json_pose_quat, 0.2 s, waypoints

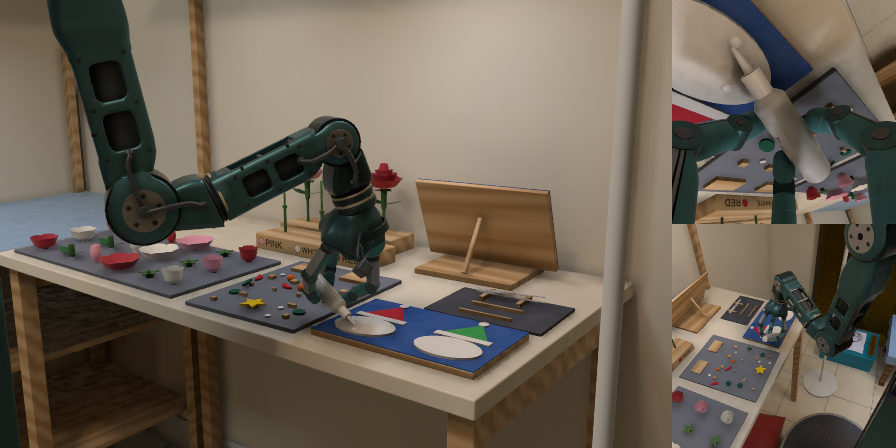R 403 -46 59, -1 47 -88, -53 75 40, 33, tips 0 -24 152, 24 14 153, -20 12 152. Base. Camera -219 -875 387, 59 78 -21, 79 -61 -2
{"arm": {"position": [0.403, -0.046, 0.059], "rotation": [0.062, -0.268, 0.933, 0.234], "gripper": 0.033, "thumb": [0.000, -0.024, 0.152], "index": [0.024, 0.014, 0.153], "middle": [-0.020, 0.012, 0.152]}, "base": [0.000, 0.000, 0.000]}

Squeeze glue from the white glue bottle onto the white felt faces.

{"arm": {"position": [0.416, -0.052, 0.064], "gripper": 0.030, "index": [0.020, 0.012, 0.152], "middle": [-0.020, 0.011, 0.152]}}
